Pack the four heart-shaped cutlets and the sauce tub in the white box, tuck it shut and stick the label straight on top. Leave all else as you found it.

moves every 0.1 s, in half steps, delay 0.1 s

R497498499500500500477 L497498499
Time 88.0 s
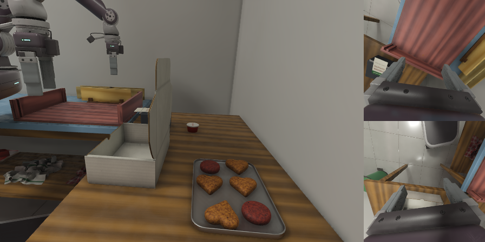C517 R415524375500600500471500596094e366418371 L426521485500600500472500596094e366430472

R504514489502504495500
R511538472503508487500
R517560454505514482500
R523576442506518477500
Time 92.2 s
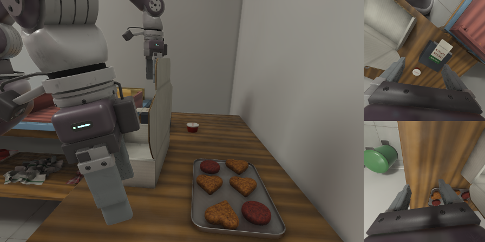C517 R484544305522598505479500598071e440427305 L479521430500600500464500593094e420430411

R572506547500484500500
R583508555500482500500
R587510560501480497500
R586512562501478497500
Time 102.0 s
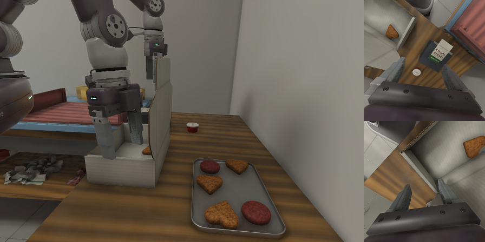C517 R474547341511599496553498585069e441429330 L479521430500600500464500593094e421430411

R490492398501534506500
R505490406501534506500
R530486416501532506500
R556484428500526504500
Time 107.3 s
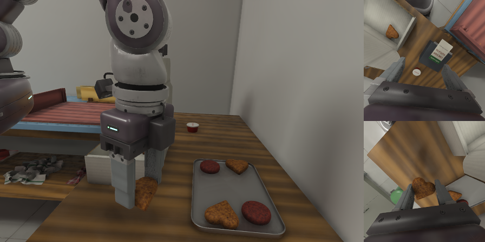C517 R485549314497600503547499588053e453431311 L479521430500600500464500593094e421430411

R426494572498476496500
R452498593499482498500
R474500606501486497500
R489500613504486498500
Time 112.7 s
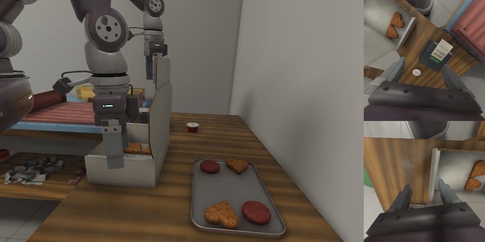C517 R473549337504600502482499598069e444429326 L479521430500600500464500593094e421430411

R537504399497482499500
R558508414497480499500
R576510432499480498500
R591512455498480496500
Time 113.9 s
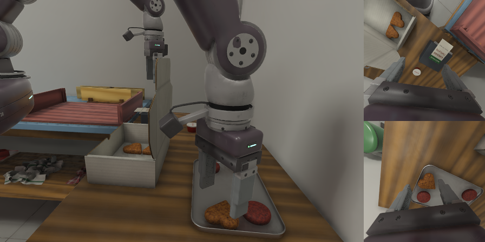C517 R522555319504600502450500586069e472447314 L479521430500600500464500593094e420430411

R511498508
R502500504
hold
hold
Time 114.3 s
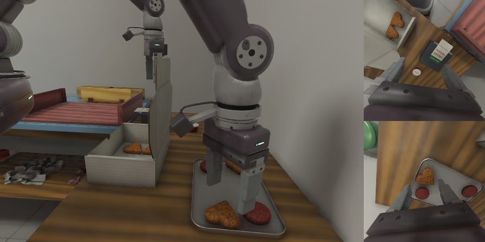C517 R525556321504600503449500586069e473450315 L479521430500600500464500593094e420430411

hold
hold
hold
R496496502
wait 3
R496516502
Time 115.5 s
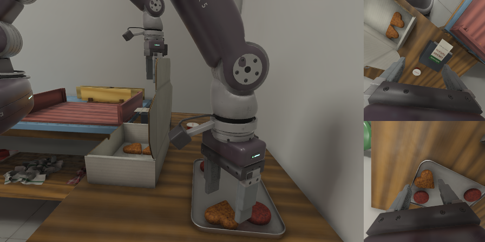C517 R524561322504600503449500586069e475453316 L479521430500600500464500593094e420430411

R496526502500498500497
R494514510500498500496
R494502519
R491498522499500498497
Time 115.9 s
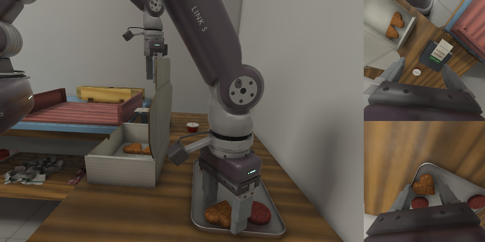C517 R524567323504600503449500586065e477457316 L479521430500600500464500593094e420430411

R491500522
R492502515
R496506504500500500497
hold
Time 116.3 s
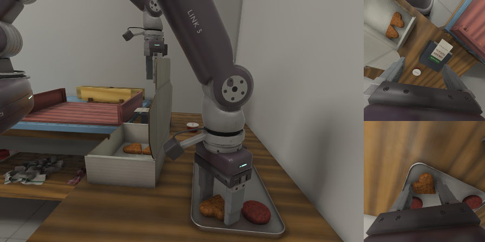C517 R522567327505600502449501586062e476457319 L479521430500600500464500593094e420430411

R500502500500500500497
hold
R498500501500500500497
hold
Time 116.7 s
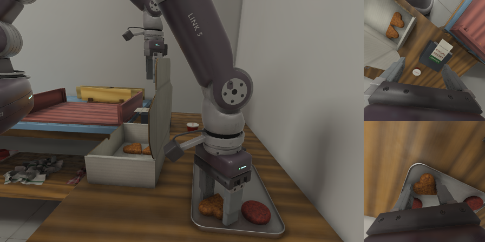C517 R522568327505600502449501586056e477457319 L479521430500600500464500593094e420430411

hold
R496474497
R490450494
R465448479500502500500
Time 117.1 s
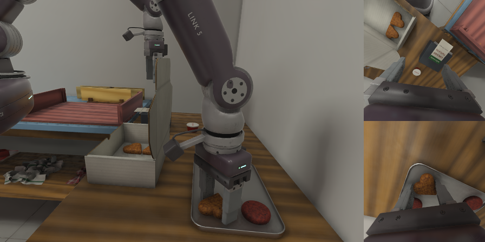C517 R522567327505600502449501586054e476456319 L479521430500600500464500593094e420430411

R438460461501504502500
R420472450
R410478449499504503500
R404476458499512503500
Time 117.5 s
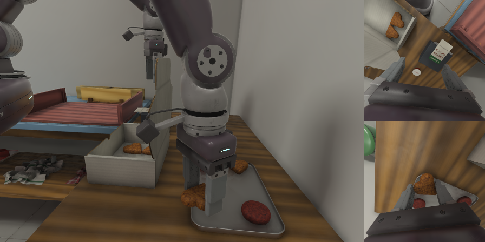C517 R511558320505600503450500587054e468444315 L479521430500600500464500593094e420430411

R401472471499518503500
R398468488499524503500
R401464507499530503500
R412468534497532504500
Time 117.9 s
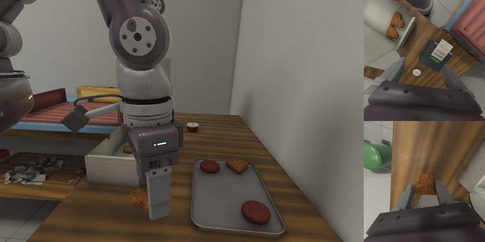C517 R490552314504600502461500592054e456434311 L479521430500600500464500593094e420430411

R425478564498530505500
R442486586501526506500
R458492596501524506500
R468498603501522506500
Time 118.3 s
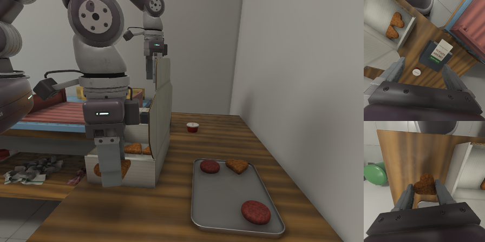C517 R475547326502600500482500598054e445427318 L479521430500600500464500593094e421430411

R473502605501522506500
R476502605501520506500
R479502602503518505500
R483500582502516504500
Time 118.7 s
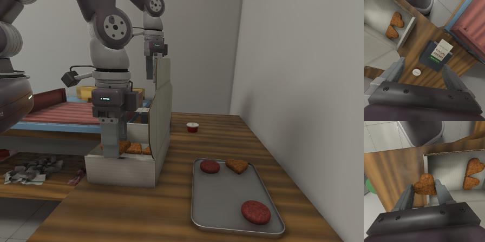C517 R469548347499600499499501600054e443429331 L479521430500600500464500593094e421430411

R486500558501512502500
R492500533503506501500
R495500513
hold
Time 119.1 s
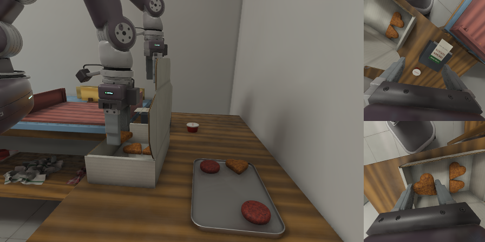C517 R467548361497600499507501600054e442431338 L479521430500600500464500593094e420430411

R498498501
hold
hold
R498516501
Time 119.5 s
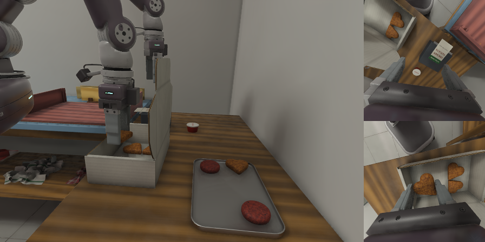C517 R467548361497600500507500600054e442431338 L479521430500600500464500593094e420430411

R496536502
R496544500
R495546498
R497548499
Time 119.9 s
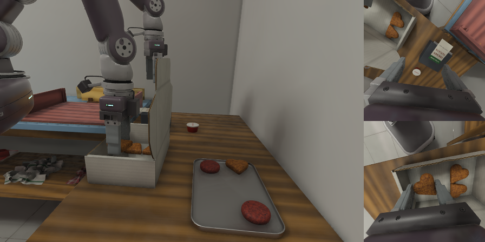C517 R466556362496600500507500600054e445435341 L479521430500600500464500593094e420430411

R499546498
R499542498
R500534500
R497522499
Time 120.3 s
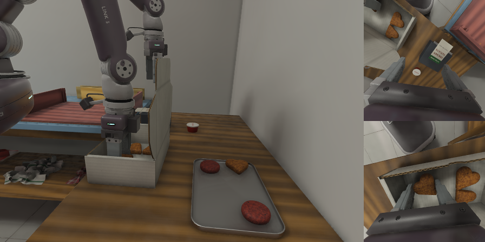C517 R466566362496600500507500600054e450443346 L479521430500600500464500593094e420430411

R497510499500500500510
hold
R499498498
hold
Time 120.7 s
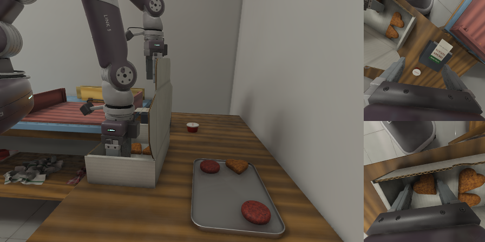C517 R466568362496600500507501600064e451445347 L479521430500600500464500593094e420430411

hold
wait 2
R500470500
R499438498502500499505
R497414495
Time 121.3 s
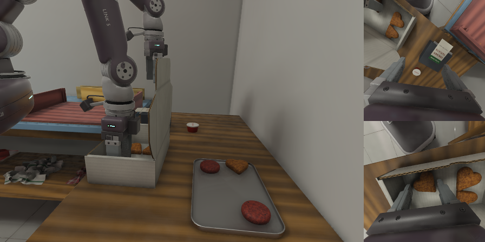C517 R467564362497600500507500600064e450443346 L479521430500600500464500593094e420430411

R499406485500498500500
R506428453499486498500
R510460417500472496500
R512478398499466494500
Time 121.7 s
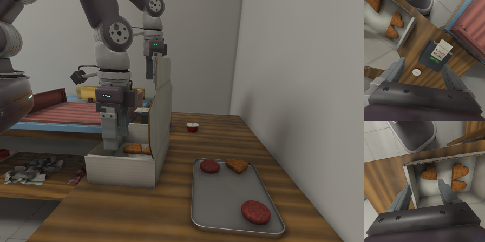C517 R467547355498600501500499600069e442430336 L479521430500600500464500593094e420430411

R514484393499464494500
R521486398499464494500
R529488405499464494500
R541492420502466490500
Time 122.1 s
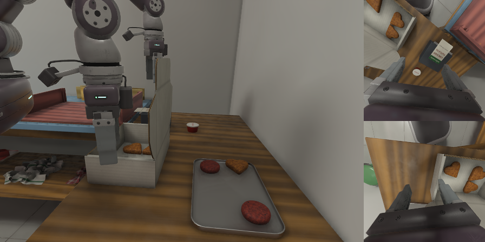C517 R471544333503600502474498596069e440426322 L479521430500600500464500593094e421430411

R550496435503466487500
R559498448505468487500
R568500462508468485500
R578504473509468482500
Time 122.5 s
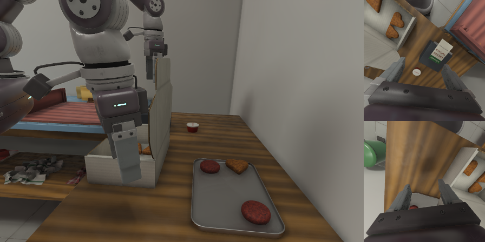C517 R483543321510599508451498587069e443426313 L479521430500600500464500593094e421430411

R583506483509468482500
R583508497510468484500
R581508511510470484500
R579510528507478488500
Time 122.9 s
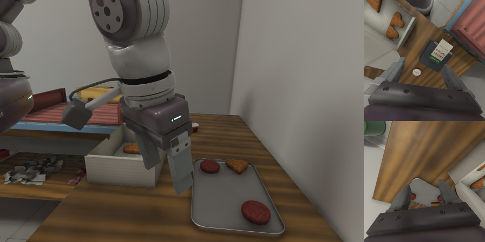C517 R500545319517597519431498573069e450432308 L479521430500600500464500593094e420430411

R578512544505486491500
R575514561500494496500
R568516576497500499500
R559516587496502502500
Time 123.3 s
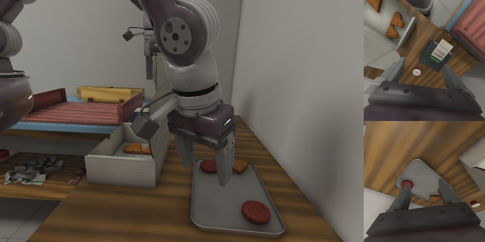C517 R517548329519596522425500566069e460440311 L479521430500600500464500593094e420430411

R552514592496502502500
R550514593496504502500
R550516593496504502500
R550516593496502502500
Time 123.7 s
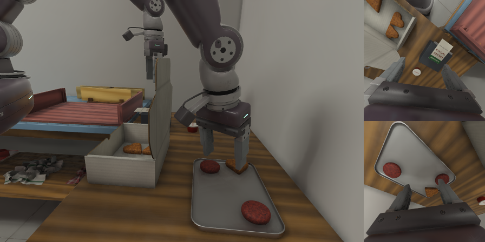C517 R529552348517597519427500568069e469448323 L479521430500600500464500593094e420430411

R548516588498502501500
R537512571498504501500
R527508549
R514504529
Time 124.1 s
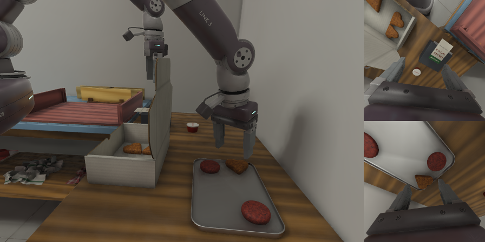C517 R539555365516598516428500569069e475461334 L479521430500600500464500593094e420430411

R506500513
hold
R498498501500500500500
hold
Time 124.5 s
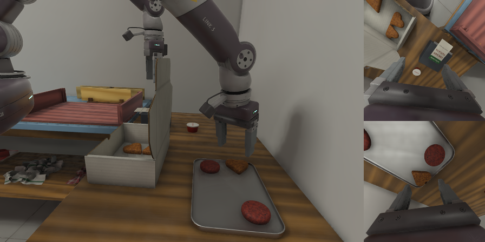C517 R540555368516597516428500570069e476464336 L479521430500600500464500593094e420430411

hold
R501516497
R504532494
R504538494500498500500
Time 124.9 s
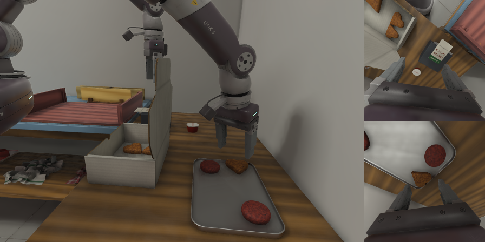C517 R541558368516598516428500570069e476465336 L479521430500600500464500593094e420430411

R501534497
R499530498
R498526496502500499497
R501514493502500499496
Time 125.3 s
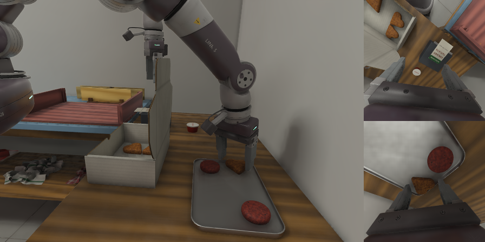C517 R541565367515598516427500569069e478471337 L479521430500600500464500593094e420430411

R503504487
R504500485500500500497
R504500485
R503502492
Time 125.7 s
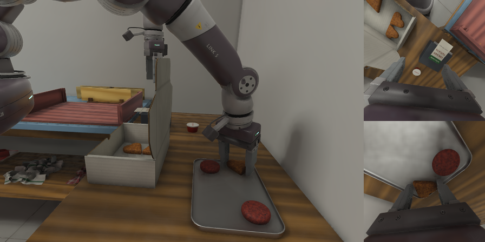C517 R542567364515597517427500569062e479473335 L479521430500600500464500593094e420430411

R499506498500500500497
R497506499
R497502499499500498497
hold
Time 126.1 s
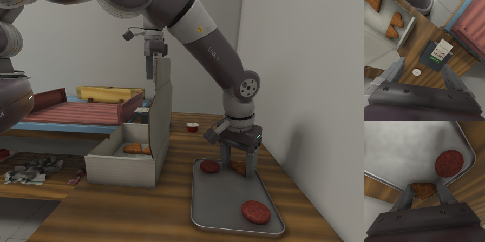C517 R543568364515597517427500569057e479474335 L479521430500600500464500593094e420430411

R497498499500500500497
hold
hold
R496472497 L521518505500508496497
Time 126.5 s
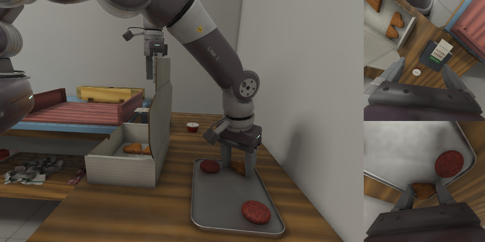C517 R543568364516597516427500569055e479474335 L479521430500600500464500593094e420430411

R493448490 L545540514501516493500
R481444465498504501500 L563556520501522488497
R464456435499506503500 L575566521504526485500
R452466417499506503500 L580570523504528485497
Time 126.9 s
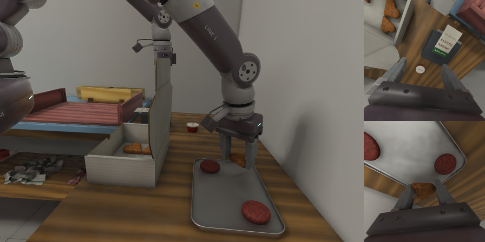C517 R540559359516598516429500570055e477466333 L490530433506600500476502597088e427436414

R448472408497508504500 L580572523503528483500
R444474405496508504500 L580572523503528483497
R442476406496508504500 L579568524503528483500
R437476408497508504500 L563556518502522486497
